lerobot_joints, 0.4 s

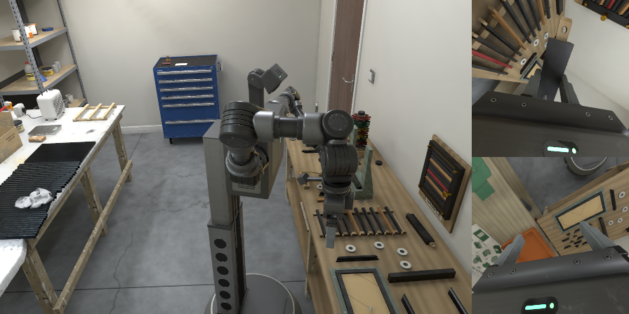R joints -5 140 7 97 -80 49 107, 378 -537 1357, 0 0 -100, 0 100 0, 110. L joints -14 85 -33 133 7 -6 -21, 398 303 1029, 65 -63 -43, 47 -11 87, 35. Torso joints 844. Base. Camera 371 -1301 2001, -27 83 -49, 96 28 -5
{"right_j1.pos": -5.3, "right_j2.pos": 140.2, "right_j3.pos": 6.6, "right_j4.pos": 96.7, "right_j5.pos": -80.5, "right_j6.pos": 49.2, "right_j7.pos": 106.7, "right_grip.pos": 100, "left_j1.pos": -13.6, "left_j2.pos": 84.5, "left_j3.pos": -32.6, "left_j4.pos": 133.5, "left_j5.pos": 6.9, "left_j6.pos": -6.1, "left_j7.pos": -20.6, "left_grip.pos": 32, "t1.pos": 843.8, "forward.pos": 0.0, "left.pos": 0.0, "turn_left.pos": 0.0}

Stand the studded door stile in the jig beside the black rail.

{"right_j1.pos": -5.2, "right_j2.pos": 140.2, "right_j3.pos": 6.6, "right_j4.pos": 96.8, "right_j5.pos": -80.5, "right_j6.pos": 49.3, "right_j7.pos": 106.6, "right_grip.pos": 100, "left_j1.pos": -14.3, "left_j2.pos": 78.0, "left_j3.pos": -26.8, "left_j4.pos": 135.2, "left_j5.pos": 6.2, "left_j6.pos": -15.8, "left_j7.pos": -3.5, "left_grip.pos": 0, "t1.pos": 843.6, "forward.pos": 0.0, "left.pos": 0.0, "turn_left.pos": 0.0}
